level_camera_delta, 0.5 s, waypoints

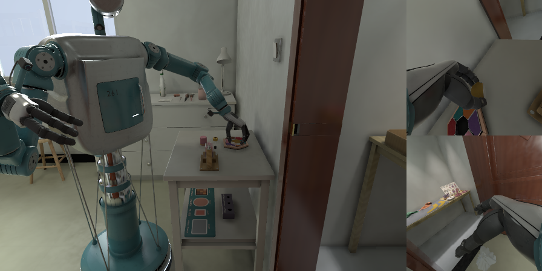R -274 156 487, 81 53 26, 35 -6 -94, 96, tips 15 -12 123, 21 106 124, 4 106 125. L 147 421 1071, 0 100 0, -95 0 33, 42, tips 15 -16 125, 24 -72 126, 7 -73 125. Base. Camera 485, -1 34 94, 100 2 0

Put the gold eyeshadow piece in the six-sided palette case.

R500500500 L503502567500557500485t501485498i499507499m499507498
